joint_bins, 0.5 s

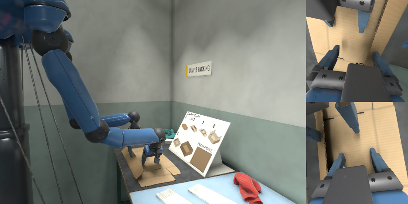R joints -13 18 66 35 -77 -82, 525 18 21, 1 58 -81, 100 -1 1, 71. L joints -19 6 93 -2 -92 -74, 484 87 47, 14 -1 -99, -99 3 -14, 94. Torso joints 743. Base. Camera 155 -943 462, 38 92 -10, 93 -38 -1

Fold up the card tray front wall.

128 128 129 128 128 128 193 128 128 126 128 130 128 255 128 128 128 128
